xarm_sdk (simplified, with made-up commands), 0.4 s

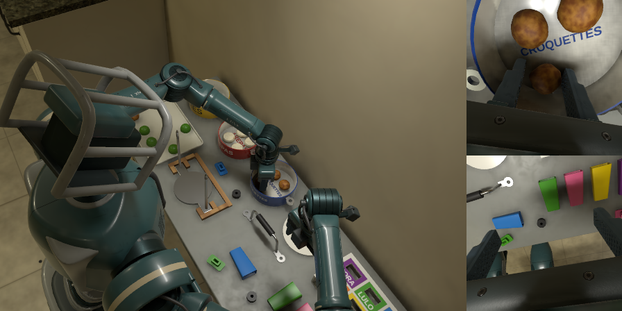R 401 -239 247, 1 0 -100, -3 -100 0, 110. L 522 85 28, 0 0 -100, -50 -86 0, 43. Base. Camera -15 -524 1214, 34 50 -80, 85 -52 4
right.set_servo_cartesian([401.2, -239.1, 246.6, 179.8, -0.3, -1.4])
right.set_gripper_position(850)
left.set_servo_cartesian([522.4, 85.5, 28.3, -179.9, 0.0, -30.1])
left.set_gripper_position(335)
base.move(0.0, 0.0, 0.0)

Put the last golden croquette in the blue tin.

left.set_servo_cartesian([517.2, 95.1, 79.0, -179.9, -0.1, -27.7])
